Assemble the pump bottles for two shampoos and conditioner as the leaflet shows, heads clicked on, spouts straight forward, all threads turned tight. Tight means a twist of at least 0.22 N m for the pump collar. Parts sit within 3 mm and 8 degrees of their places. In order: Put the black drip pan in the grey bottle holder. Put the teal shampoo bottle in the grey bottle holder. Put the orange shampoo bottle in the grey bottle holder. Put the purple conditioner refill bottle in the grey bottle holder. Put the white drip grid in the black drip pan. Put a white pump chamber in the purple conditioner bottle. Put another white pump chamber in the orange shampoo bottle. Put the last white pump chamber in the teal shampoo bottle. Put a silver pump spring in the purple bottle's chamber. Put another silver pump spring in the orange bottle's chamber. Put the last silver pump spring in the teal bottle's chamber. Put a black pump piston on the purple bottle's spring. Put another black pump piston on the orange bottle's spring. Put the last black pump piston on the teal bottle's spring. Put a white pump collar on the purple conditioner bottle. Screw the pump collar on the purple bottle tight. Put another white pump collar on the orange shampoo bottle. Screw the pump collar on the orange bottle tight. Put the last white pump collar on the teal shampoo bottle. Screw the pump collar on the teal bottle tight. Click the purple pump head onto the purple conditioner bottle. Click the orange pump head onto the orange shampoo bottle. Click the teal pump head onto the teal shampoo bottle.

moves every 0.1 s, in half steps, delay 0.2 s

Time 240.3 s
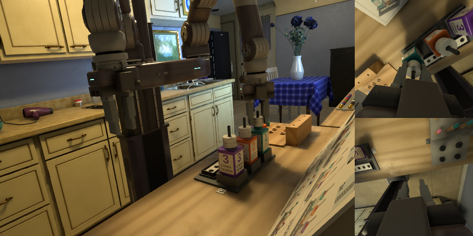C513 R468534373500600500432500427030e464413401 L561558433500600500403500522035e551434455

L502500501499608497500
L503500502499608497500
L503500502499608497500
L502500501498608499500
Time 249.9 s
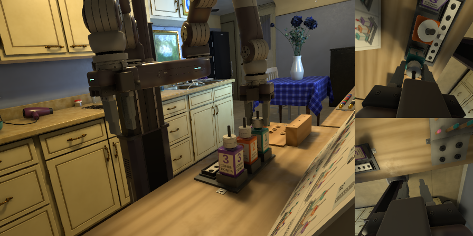C513 R468534373500600500432500427030e464413401 L561559433501600500409501543043e551435455

L499498502500384500500
L501500503497384501500
L501500503497384501500
L499498504499384502500
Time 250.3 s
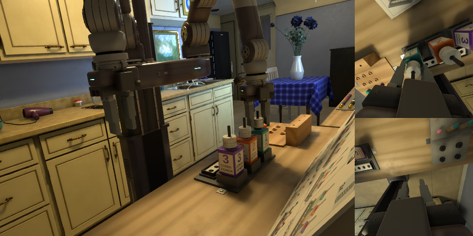C513 R468534372500600500432500427030e464413401 L561559433501600500414501449043e550435455

L499498504499386502500
L501498503497384501500
L499498502498384499500
L499498502500384500500
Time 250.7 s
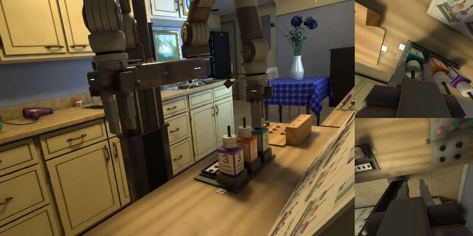C513 R468534373500600500432500427030e464413401 L561559433501600500473501404043e550435456

L501498503497384501500
L501498503497384501500
L501498503497384501500
L501500503499384502500
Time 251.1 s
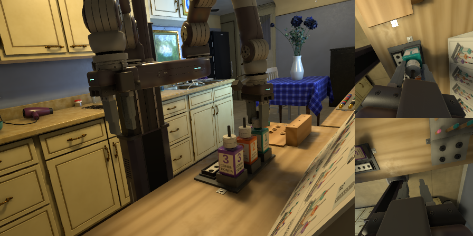C513 R468534372500600500432500427030e464413401 L561558433501600500556500417043e550435456

L499500502500388500500
L498498503500406500500
L499498504498430499489
L501498503498462499500
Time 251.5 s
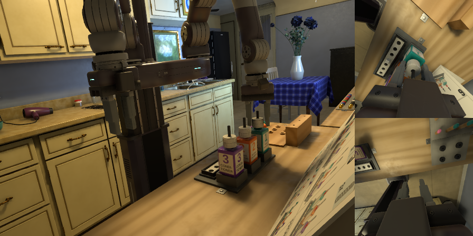C513 R468534373500600500432500427030e464413401 L561559433501600501599499487043e550436456

L501500503500488500500
L501500503500498500500
L501498503500504500496
L501500503500528500500
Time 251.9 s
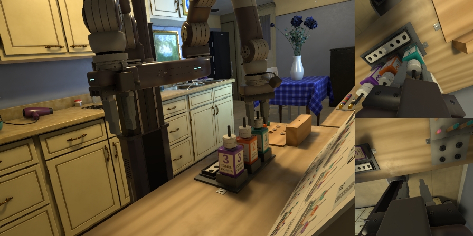C513 R468534373500600500432500427030e464413401 L561559433501600501599499511036e550436456

L501500503500554500500
L501500503500582500500
L501500503500606500500
L501500503501616498500
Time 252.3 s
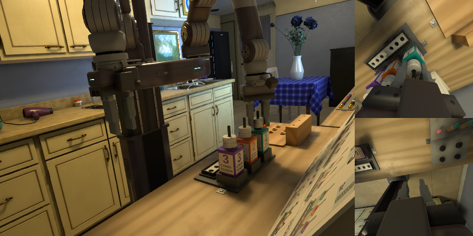C513 R468534373500600500432500427030e464413401 L561559433501600500599499484036e550436456

L501500503501616498500
L502500501501616498500
L503500502500616500500
L502500501500616500500
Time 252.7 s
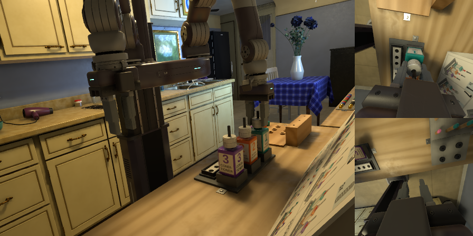C513 R468534373500600500432500427030e464413401 L561559433501600500552500415036e550435456

L502500501501616498500
L502500501499616497500
L502500501500616500500
L502500501501618498500
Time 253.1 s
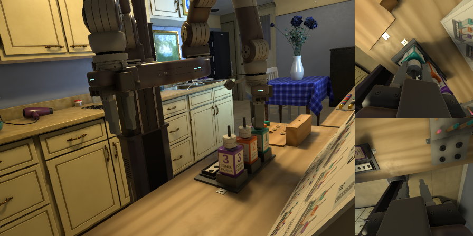C513 R468534373500600500432500427030e464413401 L561559433501600500459501409036e550435456

L502500501501618498500
L501500503501616498500
L501502503501616498500
L502502504501616498500
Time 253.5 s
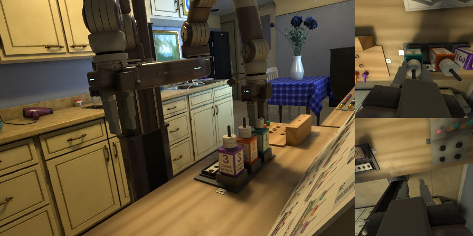C513 R468534373500600500432500427030e464413401 L561559433500600500404500473036e551435455

L502502504501618498500
L502500501499618497500
L502500501499616497500
L502500501501616498500
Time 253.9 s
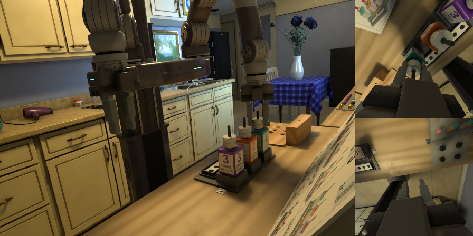C513 R468534373500600500432500427030e464413401 L561559433500600500417500556036e551435455

L502500501499616497500
L502500501498616499500
L502500501498616499500
Re499500502 L502500501498616499500e503498492
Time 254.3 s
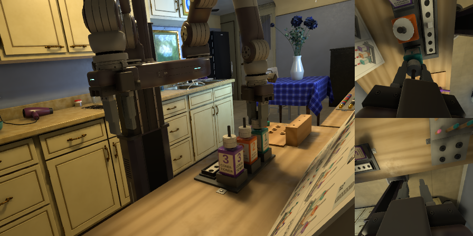C513 R468534372500600500432500427030e464413401 L561559433500600501479499598036e551435455

L501500503498612499500
L501500503498594499500
L501500503500572500500
L501500503501538498500
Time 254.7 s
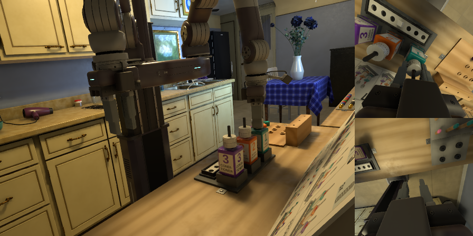C513 R468534372500600500432500427030e464414401 L561559433500600500565500576036e551435454

hold
L501498503498502499500
hold
L501500503
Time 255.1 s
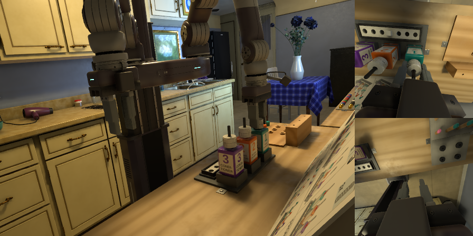C513 R468534373500600500432500427030e464414401 L561559433501600500577499564036e551435454

L501500503500500500510
L501498503500500500507
hold
hold
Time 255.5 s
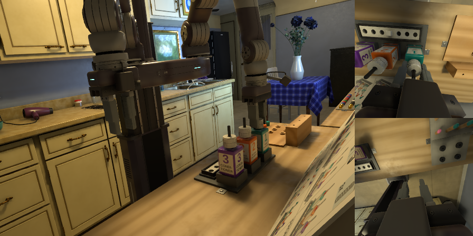C513 R468534373500600500432500427030e464414401 L561559433500600500577500564043e551435454

L498500503500496500500
L499500502500474500500
L501498503498446499500
L501498503498416499500
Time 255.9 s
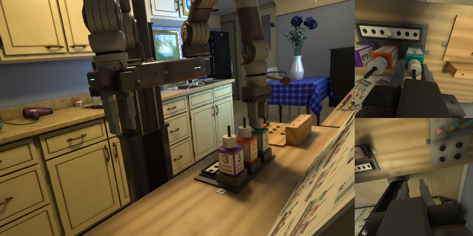C513 R468534373500600500432500427030e464414401 L561559433500600500572499570043e551435454

L499498504500394500500
L501498503499384502500
L501498503497386501500
L501498503498386499500
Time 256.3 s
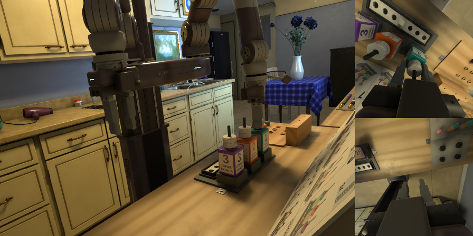C513 R468534373500600500432500427030e464414401 L561559433501600501517499599043e551435454

L499498502500384500500
L499500502499384502500
L501500503497384501500
L501498503498384499500
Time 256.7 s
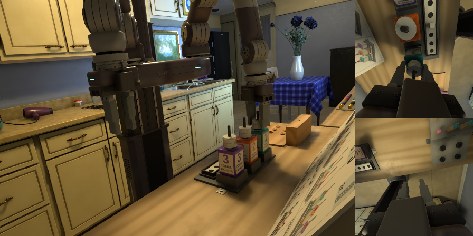C513 R468534373500600500432500427030e464414401 L561559433501600500436500577043e551435454

L501498503499384502500
L501498503499384502500
L499498504499384502500
L498500503499384502500
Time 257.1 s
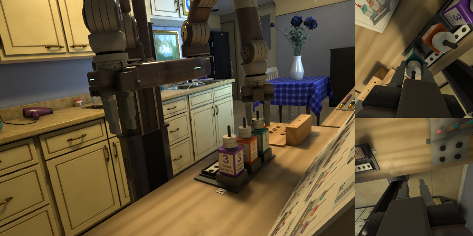C513 R468534373500600500432500427030e464414401 L561559433501600500400501500043e551435455

L501500503497384501500
L501498503498386499500
L501498503500384500500
L499498502499382502500
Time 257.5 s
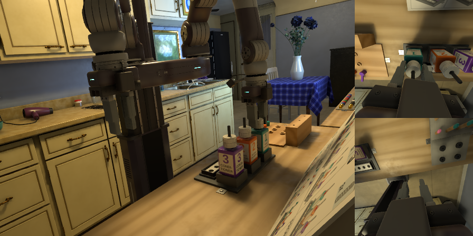C513 R468534372500600500432500427030e464414401 L561559433501600500435501424043e551436455

L499498502497384501500
L501498503497384501500
L501498503497384501500
L501500503499384502500
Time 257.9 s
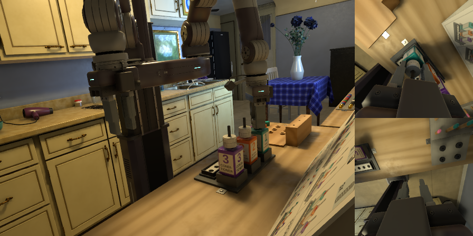C513 R468534372500600500432500427030e464414401 L561559433501600500527500404043e551436455

L499500502500386500500
L501498503498386499500
L501498503498388499500
L501498503497406501500
